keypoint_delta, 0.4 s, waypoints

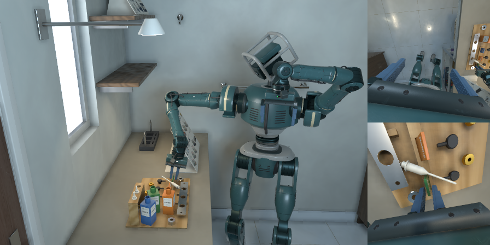R -65 838 1476, -19 98 2, -98 -19 6, 17. L 378 422 1191, 0 100 0, -94 0 35, 110. Base. Camera 1683, 0 34 94, 100 1 0

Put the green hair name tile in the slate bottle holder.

R500503501483496499517502497 L500500500 B500500500
